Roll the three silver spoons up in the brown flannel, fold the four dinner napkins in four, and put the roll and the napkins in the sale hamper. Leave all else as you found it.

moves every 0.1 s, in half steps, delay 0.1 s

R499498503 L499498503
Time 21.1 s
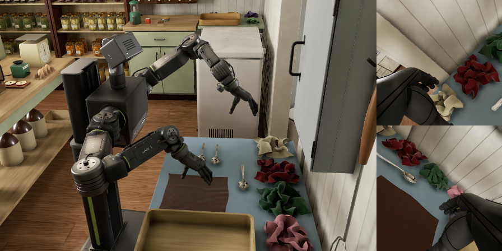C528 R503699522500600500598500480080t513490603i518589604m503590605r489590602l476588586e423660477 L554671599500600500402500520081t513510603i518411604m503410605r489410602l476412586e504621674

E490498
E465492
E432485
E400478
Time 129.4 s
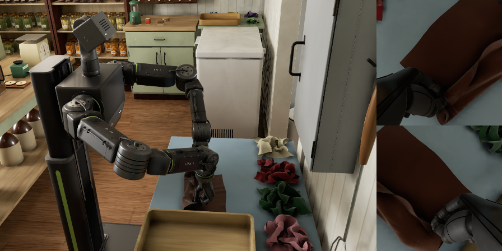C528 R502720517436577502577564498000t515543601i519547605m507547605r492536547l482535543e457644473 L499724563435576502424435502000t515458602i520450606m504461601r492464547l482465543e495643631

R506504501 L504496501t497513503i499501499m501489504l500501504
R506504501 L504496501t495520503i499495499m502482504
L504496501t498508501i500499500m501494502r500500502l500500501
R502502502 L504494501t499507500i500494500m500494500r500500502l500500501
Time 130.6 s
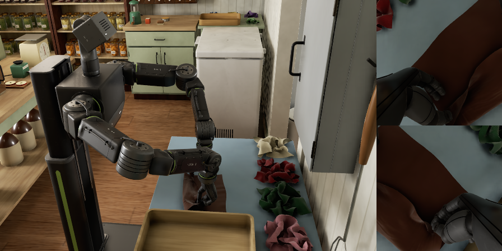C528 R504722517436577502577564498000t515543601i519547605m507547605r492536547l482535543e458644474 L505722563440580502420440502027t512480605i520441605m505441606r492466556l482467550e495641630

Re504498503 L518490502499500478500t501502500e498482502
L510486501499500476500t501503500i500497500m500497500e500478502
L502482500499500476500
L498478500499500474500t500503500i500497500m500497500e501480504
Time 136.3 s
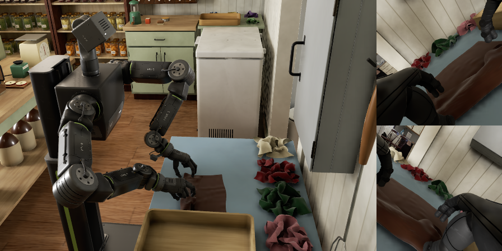C528 R492717521536592517593463501044t513511605i520567605m506568605r492534555l482533550e420652455 L493720558521597488403523509040t513487605i520434605m505435606r492466556l482467550e491630609

hold
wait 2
R498502502500500498500 L496502501
R496506503 L496506501500500502500t500499500
R496512503499500496500 L496510501
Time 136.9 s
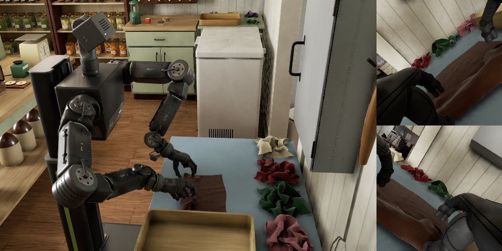C528 R492717521537591517593463501044t513511605i520567605m506568605r492534555l482533550e419652455 L493720558522597488403523509040t513487605i520434605m505435606r492466556l482467550e491630608

R496516503499498494500 L496512501499500504500e506518511
R497518504501498494500 L496514501e506522511
R497520504501498492500 L496514501499500504500i500501500e506524513
R497518504 L494514501e506526513
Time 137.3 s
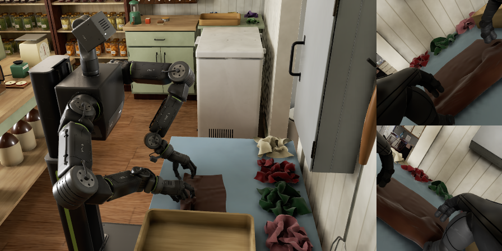C528 R491719521539590517592460501044t513511605i520567605m506568605r492534555l482533550e419654455 L493722558520597487403521509040t513487605i520434605m505435606r492466556l482467550e491632609

R496518503499500494500 L496514501501500504500
R496514503499500494500 L496512501
R498512502t500502500i500498500m500498500 Lt500497500i500502500m500503500
R498510502t500505500 L498506500t500494499m500503499r500500499
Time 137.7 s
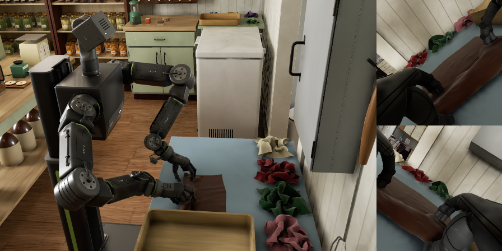C528 R491722521542589518590457501044t513511605i520567605m506568605r492534555l482533550e420656456 L492725557518598488402519509039t513487605i520435605m505435606r492466556l482467550e492635611

Rt500502500 Lt500498500
R500504502t500504500i500498500m500498500 L500502502t500497500i500502500m500502500
Rt500509499i499495500m500495499r500500499l500500499 Lt500492499i500505499m500505499r500500498l500500499e503506510
R502502502t501510499i499495500m500495499r500500498l500500498 L503500504t500497500i500504500m500504500r500500501l500500501
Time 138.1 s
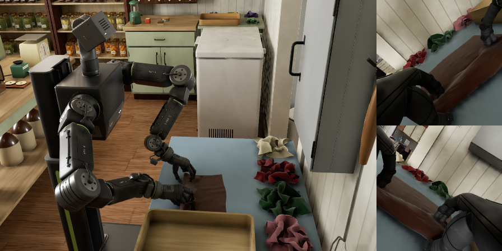C528 R491723521543589518590456501039t513514605i520565605m505566605r492534555l482533550e420657456 L492725557518598488402519509033t513483604i520437605m505438605r492466555l482467550e492636610

R502502502t501510498i499494499m500494499 Lt500495500r500500501l500499500
R503502504t501509498i500494499m500494499r500500498l500500498 L502500502t501490498i499505499m500505499r500499499l500499499
R502502502t500509498i500494499m500493499r500500498l500500498 L502500502t500498500i500503500m500503500r500499500l500500501
R502500502t500508498i500494499r500500498 Lt500497500l500501500
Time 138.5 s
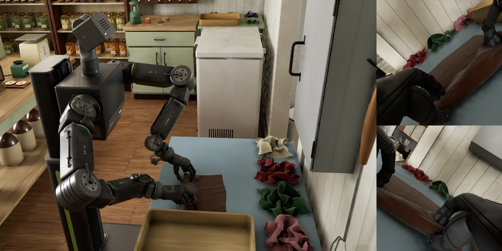C528 R492724521543589518590456501021t514525603i519558604m505559604r492534553l482533548e420657456 L493725557518598488402519509021t513476604i520442605m505442605r492466555l482467549e492637612

R502500502t500508498i500494499m500494499r500500498l500500498 L503500504t500492498i500505499m500504499r500500499l500500499
R502500502t500503500i500497500m499496500r500500498l500501498 L501500504t501482493i499510497m500509496r500500498l501500498
R502502502t500498501i500500501m499498500r499501498 Lt502482493i499510497m500509497
Rm500498500r499501499l500501500 Li499507498m500507498r500500498l501500498
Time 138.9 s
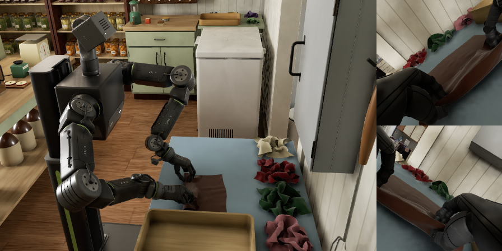C528 R492724521543589518590456501010t513531602i519552604m506555604r492534551l482533545e421657457 L493726558518598488402519509006t514466602i519448604m505448603r492466554l482467549e492637612

R502504502t500500501i500499500m500497500r500501500 Lt501492497r500500498
Rt500501500r500500501l500500501 Li499506499m499505499r500500498l500500498
Rt500502500 Lt501491496m499506498r500500498l500500498
Rt500503499i500498500m500496499r500500501 Lt501490496i499507498r500500498
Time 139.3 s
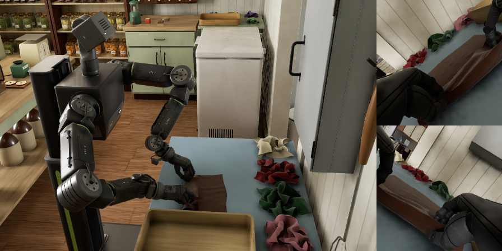C528 R493724522543588518590456501012t513529603i519553604m506555605r492535550l482534545e421657457 L493726558518598488402519509000t514462600i519451604m505451603r492466552l483467547e492637612

Rr500500501l501499501 Lt501489496i499507498m500506498r500500498l500500498
R500504500 Lm500506498r500500498
Lt501489495i499508497r500500498l500499499
Lt501488495i499509497m500507497r500499498l500499499
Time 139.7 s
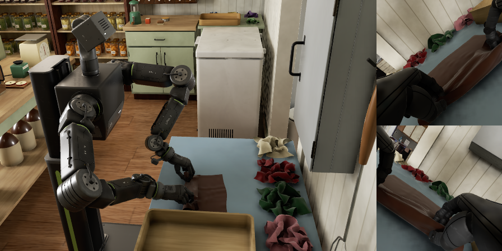C528 R493724521543588518590456501012t513529603i519551605m506555604r492535551l482533546e421657457 L493725558518598488402519509000t514462601i519451604m505452603r492466549l482467544e492637612

Lm500508497
Ll500499499
Lm499508497r499499499
Rt500504499 Lt501487494i499510497
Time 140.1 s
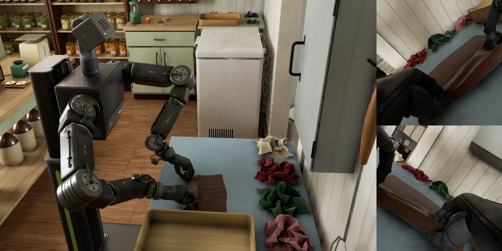C528 R493724521543588518590456502012t513529603i519551605m506555604r492535551l482533547e421658457 L493725558518598488402519509000t514462602i519451605m506452603r492465547l482466543e492637612

hold
hold
Lm499508497
R500502502 Lt502486493i498509496
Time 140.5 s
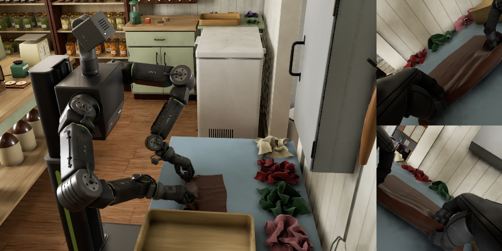C528 R493724521543588518590456502012t513529603i519551605m506555604r492535551l482533547e421658457 L493725558518598488402519509000t513462602i520452605m505453604r491464547l482465543e492637612

hold
Lm500509496
hold
R500502500501500504500 L500502502501498504500e504508512
R502498502501502508500 L500500502501498508500e504512518
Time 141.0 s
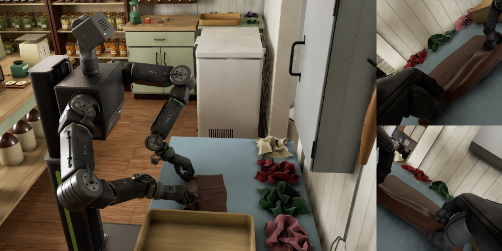C528 R493724521543588518590456501012t513529603i519551605m506555604r492535551l482533547e421658457 L493725558518598488402519509000t513462602i519452605m505453604r491464547l482465543e492637612

R504494501500502516500 L502496502500498514500e508510533
R506492501501502522500 L506494501500498518500e509508539
R508488501499500526500 L508492501501496522500
R508488501500500528500 L508490501501496524500
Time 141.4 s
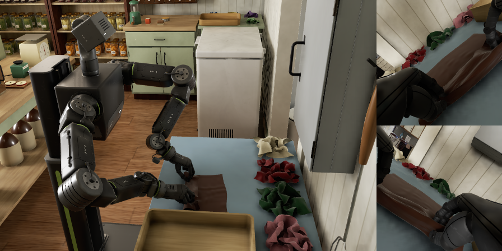C528 R493724522538591518592462501011t513529603i519551605m506555605r492535551l482533547e422656457 L493725558513598488401514508000t513462602i519453605m505453604r491464547l482465543e493638616

R508486501500500530500 L508490501501496526500
R510486501500500532500i500499500 L508490501501498526500
R510486503500500534500m499497500 L508490501502498528500
R512488502499500536500 L510490501502498528500e507502537
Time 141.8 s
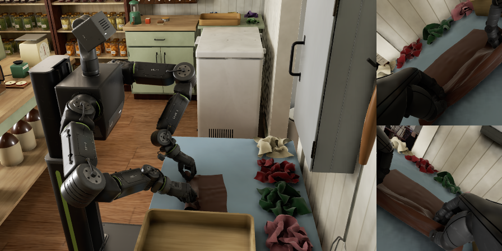C528 R494722521523596518597476501009t513530603i519551605m506553604r492535551l482533547e425653456 L494724558500599490400501506000t513462602i519453605m505454604r491464547l482465543e494637621

R512488502499500536500t500504499i500498499m500497499e541468509 L510490503500498530500e505510542
R512488502499500538500t500505499i500497499m500496499r500500498l500501498 L512492502500498530500e505516542
R514488502499500538500e548464514 L512494502500498530500e503524540
R514492502499500540500t500505499 L512496502500498530500e501528538
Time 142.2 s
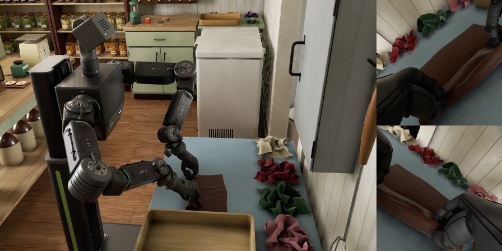C528 R496721521505598517600495501007t513531603i520550604m505552604r492535551l482533546e430648457 L496723558485598491401485505000t513462602i519453605m505454604r491464547l482465543e495637626

R514492502499500540500m500496499r500501498l500500498 L512496502500498530500
R514496502499500540500t501506499i500498500l500501498 L514498502500498532500
R516496502499500540500t501506498r500501498 L514498502502498532500
R516498502499500542500m499496499 L514498502500498534500
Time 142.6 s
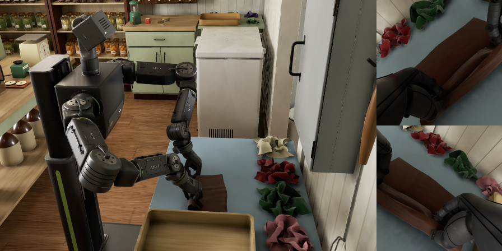C528 R498720521484597517599516501005t513531603i520548604m506551605r492535548l482534544e438643460 L497722558469595491405469504000t513462602i519452605m505454604r491464547l482465543e495640631

R519498504500500544500t501509497i499496499m499494498 L516498500501498536500
R521500503498500549500t501512496i499495499m499493498 L518500502501498538500
R521500503499500551500t501514495i499494498m500492497 L518500502501498538500
R521502503499500551500t501517493i499493497m500492496 L518500502499498540500
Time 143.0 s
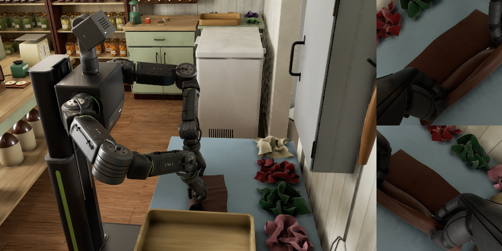C528 R500719521462591517592538501005t514531604i520548605m505549605r492536547l482535543e446640464 L499722558452587491412452503000t513462602i519452605m505454604r491464547l482465543e495642632

R519504504501500550500t502520492i499492497m500491496 L516500502499496538500
R519504504500500548500t502520492i498492497m499492496 L516500502499496538500e498524486
R517504504500500544500e557516553 L516502502501498536500e497520478
R514504502499500540500e553516554 L514500502500498532500
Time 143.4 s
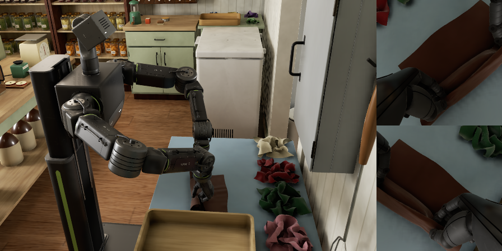C528 R503719521440578516579561500003t514531604i520546604m506547604r492536547l482535543e455640471 L501722558435576491424435501000t513462602i519452605m505454604r491464547l482465543e494646632

R512504502498500534500t501514495i500496499m500495498e547514550 L512500500500498528500
R510504501500500528500t500508498i501499500m500498500r500500501l500499501e540512545 L508500501499498522500
R506504501499500520500t500506498i501500500m500499500r500499502l500499502e531508536 L506500501500500516500t502486494
Rt500507498i500499500m500498500r500499503l501499503
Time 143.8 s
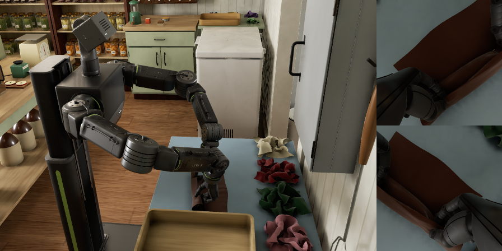C528 R505719522425565516566575501002t513531604i519545604m505547604r492536548l482535543e462642478 L503722558424564490436424500000t513462602i519452605m505454604r491464547l482465543e494649629

R500502502499500506500
Rt500509498i499498500m500497499 Li498510496
Rt500510497i499497499
Rt501511496i499496499m499496498
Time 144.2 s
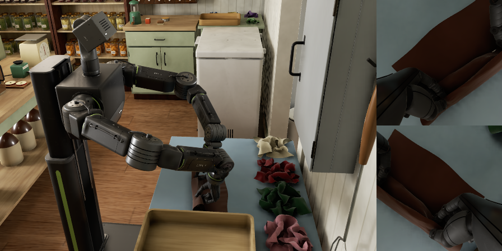C528 R505719522422560516561579501002t513531604i519546605m506547605r492535550l482534546e464643481 L504722558421561490439421500000t513462602i519452605m505454604r491464547l482465543e494650628

Rt501513495i500495498m499495497 Lt502486493
Rt501514495m499494497r500500499l500500499
Rt502515495i499494498
Rt501507498i500499500m500499500r500499505l500499504
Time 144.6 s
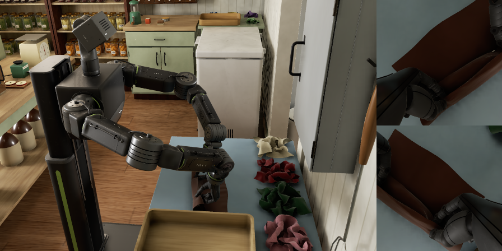C528 R506719522422560516561579501002t513531604i520545605m505546604r492535550l482534546e465643481 L504722558421561490439421500000t513462602i519452605m505454604r491464547l482465543e494650628

Rt502515494i499495498m500495498r500499503l500499503
Rt503523490i498491496m500491496r499500500l500501500
Rt502518493i498493497m500494497r500500498l501500498
Rt501511496i499496499m500498499r500500498l501500498
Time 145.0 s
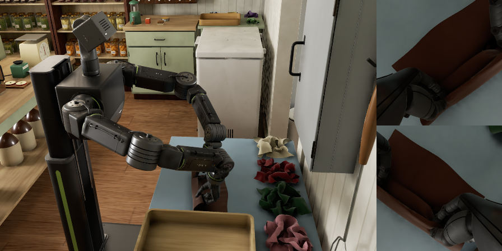C528 R505719522422560516561579501000t513534604i520544604m505544603r492534553l482533548e465643481 L504722558421561490439421500000t513462602i519452605m505454604r491464547l482465543e494650628

Rt500506498i500499499m500501500r500501498l500500499
Rt500507498i500498499m500499500r500501499
Rt501508497i499497499
Rt501510497
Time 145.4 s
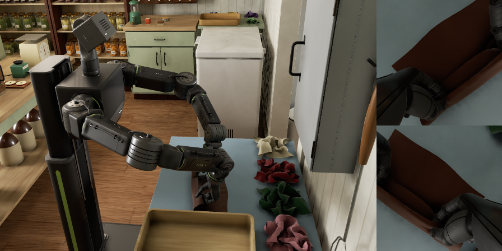C528 R505719522422560516561579501000t513534604i520544604m505544604r492535550l482534546e465643481 L504722558421561490439421500000t513462602i519452605m505454604r491464547l482465543e494650628

Rt501511496i499496499m500498499
R498500500t501512495i499495498m500497498 L498496502
R498498500498502502500t501514495i499494498m499496498r500500499 L498492502500500502500
R498494498t501515494l500500499e507492507 L500486502501500504500
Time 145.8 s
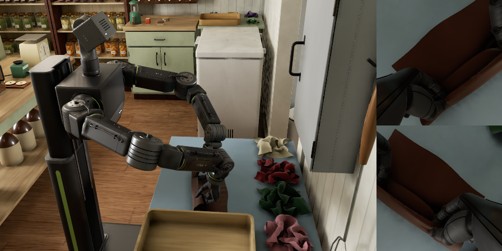C528 R505719522422560516561579501000t513534604i519544605m505544604r492535550l482534546e465643481 L504722558421561490439421500000t513462602i519452605m505454604r491464547l482465543e494650628

R498492498499502504500t502516494i499493497m499495498e507486509 L500482502499500506500
R498488500499500506500t501513495i499494497m500496498r500501498l500501498e510484513 L500480502499500508500
R498490500t501509497i499496498m500498499e512486515 L503482504
R500492502499500506500e512490517 L503486504501500506500e501490490
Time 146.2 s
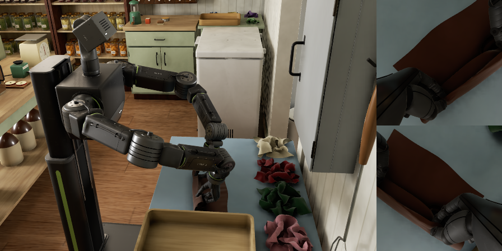C528 R505718521421559517559580500000t513535604i520544605m504544604r492535549l482534544e465641482 L504719558420559490441419500000t513462602i519452605m505454604r491464547l482465543e494650628

R502496500r499501499e514492518 L506494503501500506500e500488484
R506500501501500504500e515498520 L508500503
R510506501l500500499 L514504502
R512508500500500502500r500500499 L514508502500500502500
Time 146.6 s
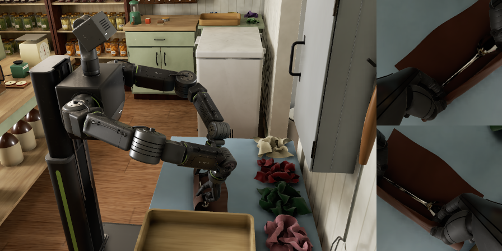C528 R506717521419556516557582500000t513535604i520545605m504544604r491536548l482535543e467639484 L505718558418556490443418500000t513462602i519452605m505454604r491464547l482465543e494648626

R512508500 L514510502
R510506501 L512508502
R506504501
hold
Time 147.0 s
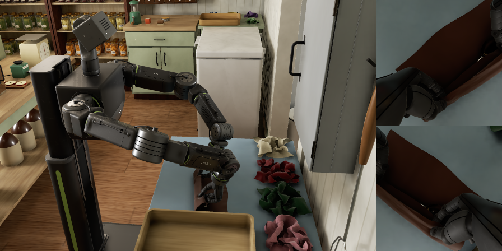C528 R508719521418555517556583500000t513535604i520545605m504544604r491536547l481535542e469640487 L508719558417556490444417500000t513462602i519452605m505454604r491464547l482465543e493649624

hold
hold
R494492501499500494500 L494494501499500494500
R490486501500500488500 L490488501498500486500
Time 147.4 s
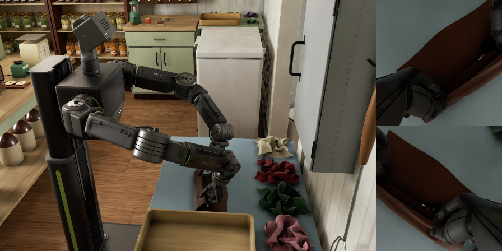C528 R508719521418555517556583500000t513535604i520545605m504544604r491536547l481535542e469641487 L508720558417556490444417500000t513462602i519452605m505454604r491464547l482465543e493649624

R484478502499500480500 L484480502499502478500
R480474501500500472500t501509496 L478476503498502472500
R476474503500498468500t501508497 L474476501498502468500
R474478501502498466500t501510496i499494498m500496498 L472480502498502466500
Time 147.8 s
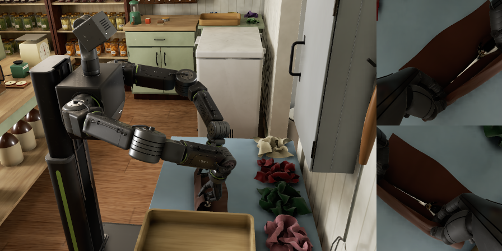C528 R507717521423562516563578500000t513536604i520545605m504544604r491536547l481535542e466637482 L507718558423563491437422501000t513462602i519452605m505454604r491464547l482465543e494646627

R474484503502500466500t501513495i499493498m500495498 L472484502498502466500e504452518
R474490501502500467500t501515494i498492497m500494497e461472461 L474490501498502466500e504454512
R474494501502500467500t502517493i498491497m500493497e459486461 L474494501498502468500e501454506
R472496502502500467500t501515494i498492497m500494498e454496460 L472496502500502468500e500460502
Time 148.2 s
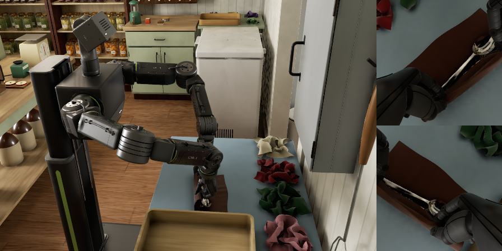C528 R504715521436575516576565500000t513536604i520545605m505544604r491536547l481535542e459633475 L503716558435576491424435502000t513462602i519452605m505454604r491464547l482465543e495638631

R472496502500500468500t501513495i498493497m500495498e454504460 L470496502500502468500e499478504
R470496502500500468500t500509497i498495498m500497499 L470496502500502468500e501494504
R470496502500500466500 L472496502498502468500e500500502
R470496504502500466500 L472496504498502466500e500506502
